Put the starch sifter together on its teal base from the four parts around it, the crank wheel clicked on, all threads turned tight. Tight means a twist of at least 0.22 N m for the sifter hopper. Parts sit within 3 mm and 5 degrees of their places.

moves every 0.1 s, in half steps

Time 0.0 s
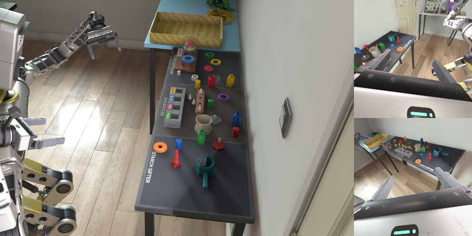C538 R410683460569539562567499426110e387726399 L430689598532533411406524476110e360721643

hold
R500496500 L500496500
R500484500e500484500 L500484500e500484500
R500466500e500466500 L500468500e500466500
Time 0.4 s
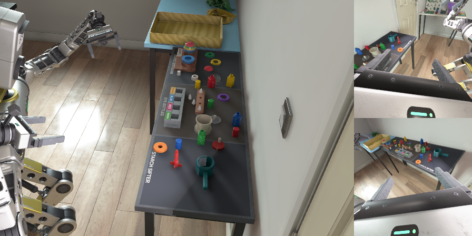C538 R410680460569539562567499426110e387724399 L430686598531533411406524476110e361719643

R500454500e500454500 L500454500e500456500
R500448500e500446497 L500446500e504452498
R500454500e498452499 L500452500e503456500
R500460500e500460500 L500460500e500460500
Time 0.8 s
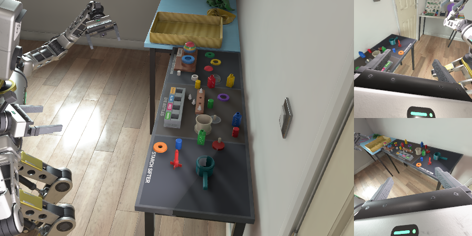C538 R410669460569539562567499426110e387714399 L430675598531533411406524476110e361709643

R500462500e500462500 L500462500e500460500
R500462500e500464500 L500462500e499462502
R500462500e500462500 L500462500e500462500
R500468500e500470503 L500468500e497466500
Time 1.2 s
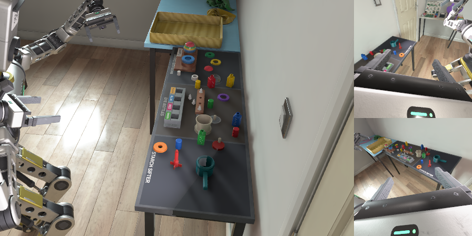C538 R410661460569539562567499426110e387705399 L430667598532533411406524476110e361701643

R500482500e502484504 L500484500e493476502
hold
hold
L500498500
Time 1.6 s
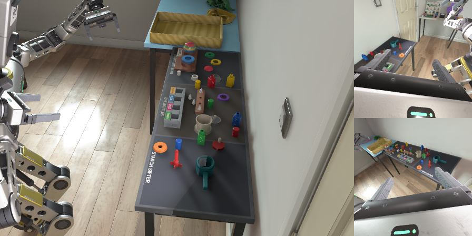C538 R410660460569539562567499426110e387703399 L430666598532533411406524476110e360698643

hold
hold
R500500500 B503500496
B510500487
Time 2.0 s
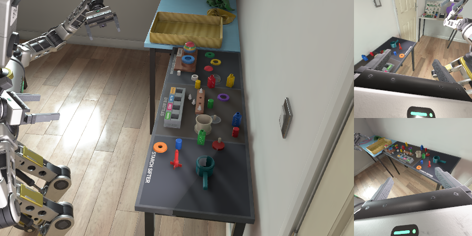C538 R410660460569539561566499425110e387703399 L431666597531533411406525477110e361698643

B520500474
B530499461
R501500498 L504502498 B539498449
B546497440
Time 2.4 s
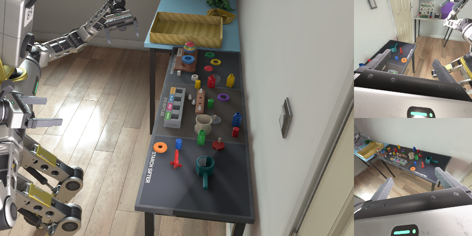C538 R415660454576539552556499417110e385703397 L454666587519533407404524489110e387698642

L503500497 B552497433
B555497428
B557496425
B556496425
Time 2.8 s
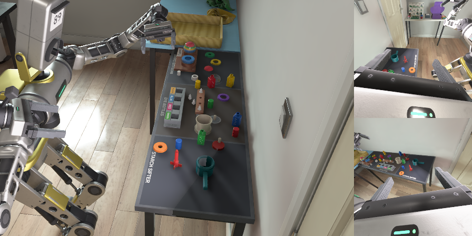C538 R424659442586539533537499407110e382703393 L491666563498533405404524511110e436698632

B554496428
B551496433
B546497440
B539498449
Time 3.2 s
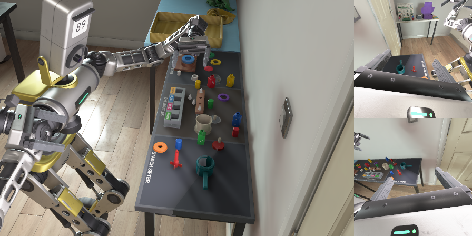C538 R428660430591539516517499402110e377703390 L518666535479533408408524529110e480698613

B530499460
R499500502 B521500472
L497498503 B511500485
hold
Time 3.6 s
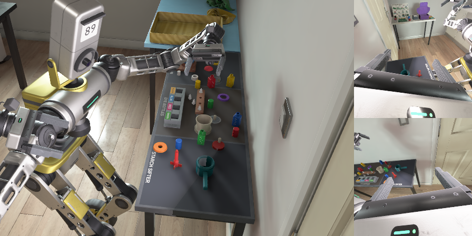C538 R430660425592539509510499401110e375703389 L527666524473533410410524536110e498698602

R499498502 L497498503
L499500502
hold
hold
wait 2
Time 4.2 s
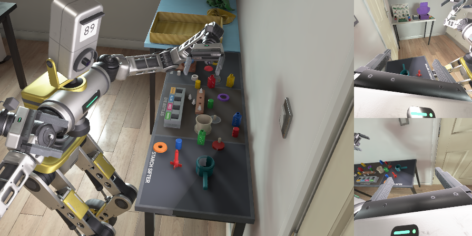C538 R429659425592539509510499401110e375703389 L526666524473533409410524536110e497698602

R500490500e500490500 L500490500e500490500
R500474500e500474500 L500474500e500474500
R500458500e500458500 L500458500e501460498
R500452500e498450499 L500452500e501454498
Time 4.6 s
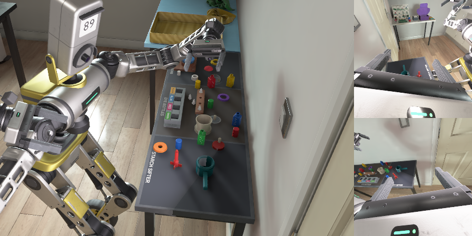C538 R429654425592539509510499401110e375697389 L526660524473533409410524536110e498693602

R500452500e498452499 L500452500e501456498
R500458500e500458500 L500458500e500458500
R500470500e503470503 L500468500e496464505
R500486500 L500486500
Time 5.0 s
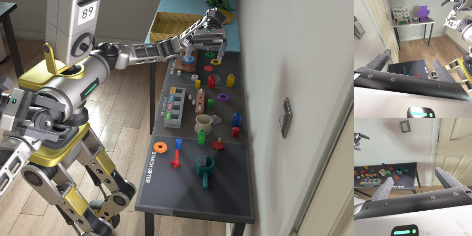C538 R429645425592539509510499401110e375688389 L526651524473533409410524536110e498683602

hold
hold
L500498500
hold
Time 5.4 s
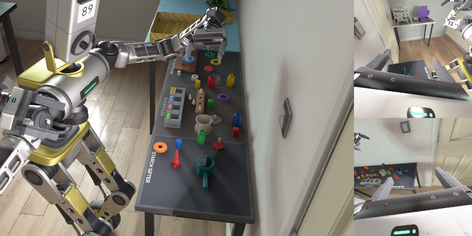C538 R429644425592539509510499401110e375688389 L526651524473533409410524536110e498683602

R501502498500500500460 L502500501500500500460
R514510496500496500460 L503510505503494500460
R529522493500490503460 L506524512506486499460
R555542486499484504469 L511544524511474499470
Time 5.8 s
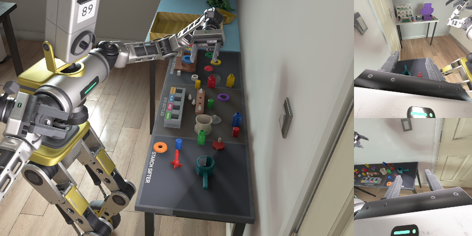C538 R434648424591540514516499401046e376691390 L527654526480536409407524530055e496684605

R579560479499476504500 L518562535516462500500
R593570475499472504500 L521572540520456501500
R598574472499470504500 L520576545522454502500
R600578473499470504500 L520578548520454504500
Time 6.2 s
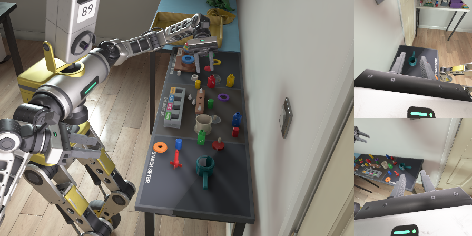C538 R455664419584544533537500407040e378704394 L532670535510549413402520501040e481682620

R599578477496470505500 L520580548518454507500
R598578484496470505500 L520578548518454510500
R597576492496470505500 L518574548518454510500
R589572498497474503500 L516568544515458510500
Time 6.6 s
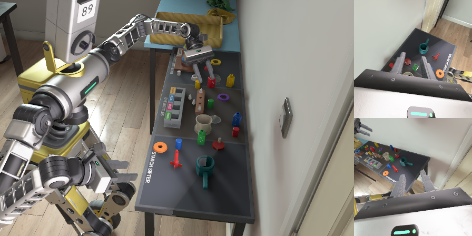C538 R476681416572548550557500418040e380701392 L536687546534561428406516469040e465670631

R580566503497478503500e553488486 L514564543514462509500
R581564509497476503500e582520497 L514564543512462510500
R589570521496472505500 L515568545513458513500
R593578532495470503500 L514576550512456517500
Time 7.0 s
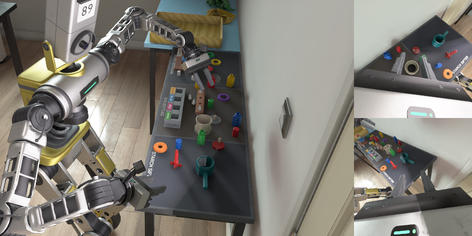C538 R494696420559551562572500431040e396703391 L539702555547571447418513444040e459661632

R594578543495470503500 L512578551510454519500
R590578551495470503500 L512578551510452519500
R589576555495470503500 L514578550508452519500
R587576558495470503500 L512576549505452519500
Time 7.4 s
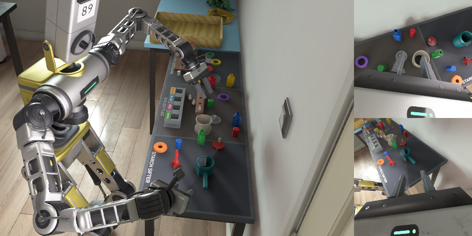C538 R514713431542555573587500450040e421708399 L542719566551581470442507419040e461662632

R583576563493470502500 L514576543505452519500
R575578566493470502500 L515574535504452521500
R560576572493470502500 L517568524501454521500
R543574577494470501500 L517560514499460517500
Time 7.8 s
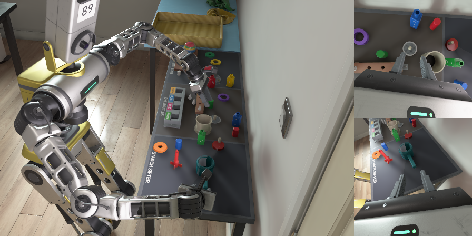C538 R528730446523559578596500472040e443707412 L545735573545588488472501404040e468677630

R528568577494472501500 L513542506498470512500
R514558568494474501500 L509526502499482507500
R505542551496482502500 L504510501500492503500
R502526533497490500500
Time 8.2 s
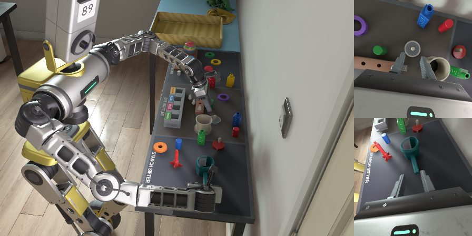C538 R531742460509561579599500488040e454704425 L547740574542590493484500401040e471686627

R501512514
hold
R500500500500500500500
hold
R502500501 L501502498
R504506508500498500500 L506512499
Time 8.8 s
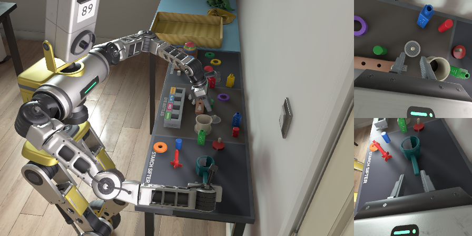C538 R531743461508561578599500489040e455704426 L547740574542590493484500401040e471686626

R506516518500496500500 L514524499e509512492
R510528532499494502500 L524540496
R511534540499492502500 L528546497
R510530539500494500500 L524546496
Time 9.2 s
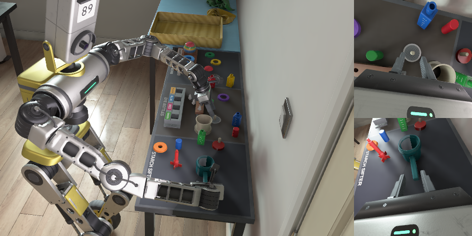C538 R533748467504562579600500494040e461701435 L552748573542590493484500401040e474692623

R504524529500496500500 L518536497
R503516518 L513522497
R502508510 L506512499
L503504500
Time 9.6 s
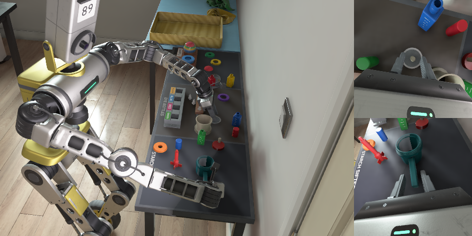C538 R534752472503562579600500496040e465696442 L555753573542590493484500401040e475696621

Re495506496 L500502500
L500500500
R500500500500500500460 L500500500500500500460
hold
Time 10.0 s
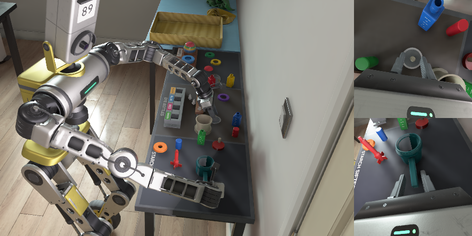C538 R534752472503562579600500496031e464697442 L555754573542590493484500401038e475696621

hold
hold
hold
hold
L500484500500502500500
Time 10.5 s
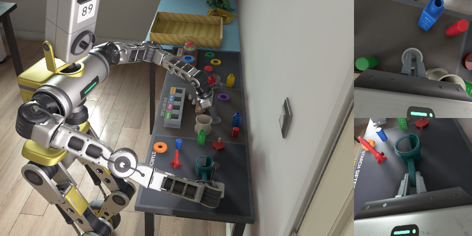C538 R534752472503562579600500496015e464697442 L555753573542590493484500401010e475696621

L500464497500504500500
L496436492500508500500
L494416482502512501500
L486414460502514501500
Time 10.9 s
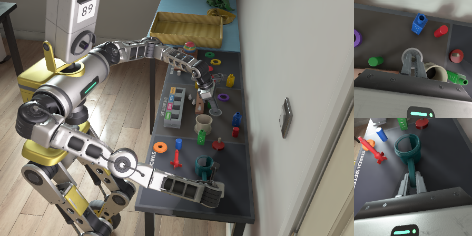C538 R534752472503562579600500496015e464697442 L554738570542590490477500403010e476692622

L476426434499514502500
L467450408499516502500
L462472389500514500500
L456490379500512500500
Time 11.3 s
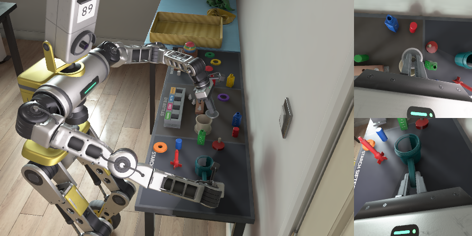C538 R534752472503562579600500496015e464697442 L546729548540591486466500406010e482695615

L456496377500512500500
L455500375500514500500
L455500375500514500500
L455500378497512500500
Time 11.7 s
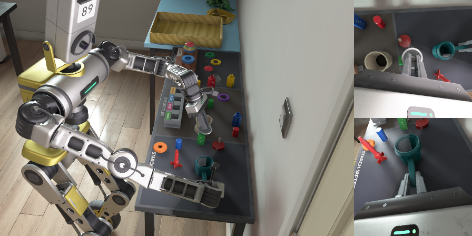C538 R534752472503562579600500496015e464697442 L536728521538591482457500410010e493704598

L456502379497512500500
L459512389500512500500
L463522406500512500500
L477526437500510500500
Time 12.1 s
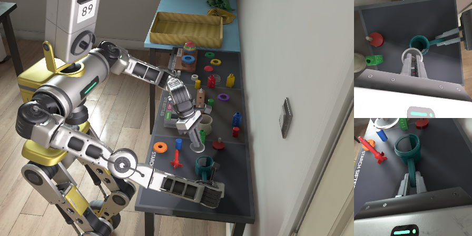C538 R534752472503562579600500496015e464697442 L527732499537591478449500414010e498709578

L488524467500506500500
L494514488497504500500
hold
L502500501500500500500
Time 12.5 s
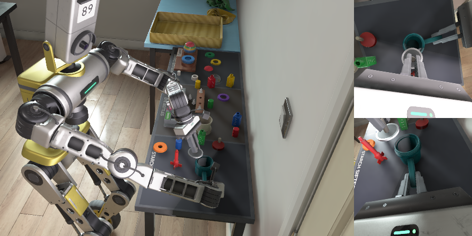C538 R534752472503562579600500496015e464697442 L526734496536590477447499415010e498710576

hold
hold
L508500496
L519502490
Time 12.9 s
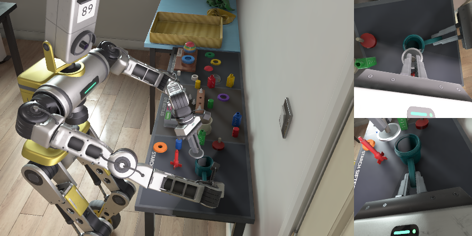C538 R534752472503562579600500496015e464697442 L528734496536590477448500415010e498710575

L531506481
L537510476501500498500
L532516480
L523522488
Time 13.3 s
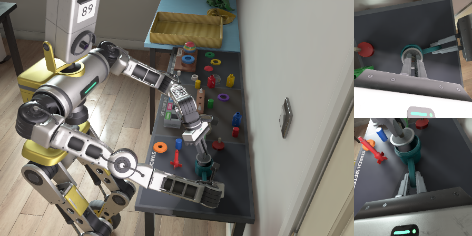C538 R534752472503562579600500496015e464697442 L535737491537590478448501415010e499709571

L512524494
L504520498
L500514500
L500508500
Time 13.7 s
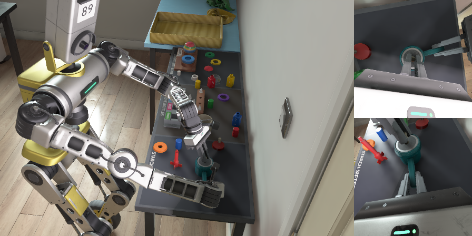C538 R534752472503562579600500496015e464697442 L536741491537590478447500415010e498711570

L500504500
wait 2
L500504500502500501520
hold
L500502500
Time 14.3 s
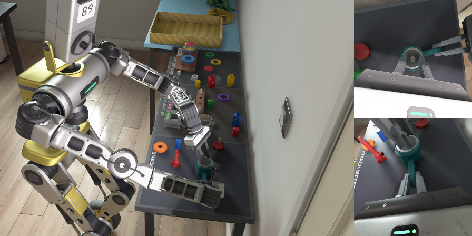C538 R534752472503562579600500496015e464697442 L536741491536591478447500415030e498711570

hold
L500490500
L500478503
L501464511500494500540
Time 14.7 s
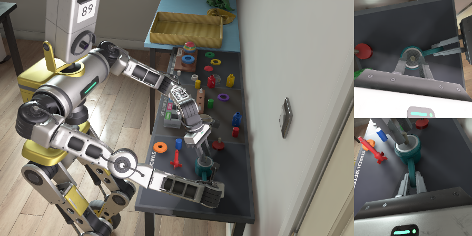C538 R534752472503562579600500496015e464697442 L536738491536591478448501415030e499710570

L503454525500486503540
L503458541504476508540
L503472559505464509523e509476518
Re498500499 L503488572506454512500e511468534
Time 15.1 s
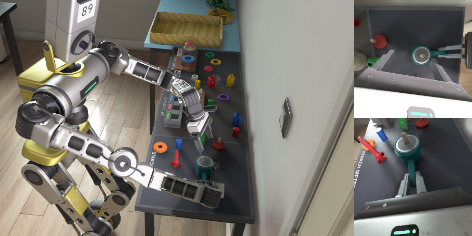C538 R534752472503562579600500496015e465696442 L536730502535593489468500405094e501706573

L504496581504450514500e509462546
L504500581503450515500e505462551
Re497504497 L504502583502450517500e501462552
L503502582500450516500e497464554
